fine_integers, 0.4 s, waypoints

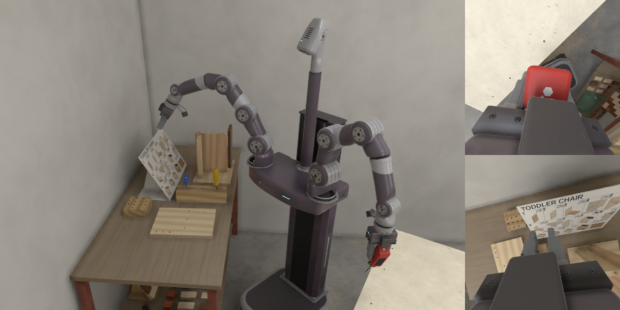R 320 -668 1176, 32 -35 -88, -74 -67 0, 21. L 90 480 943, 0 0 -100, 77 -64 0, 46. Base. Camera 1192 934 1908, -58 -68 -45, -76 65 0
32033,-66813,117590,26225,-11589,6690,2100,9018,47955,94295,28408,13380,43,4577,0,0,0

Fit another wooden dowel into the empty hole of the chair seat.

46568,-66230,115736,26554,-10913,7066,2100,9061,47950,94385,28416,13384,69,3580,1,0,2
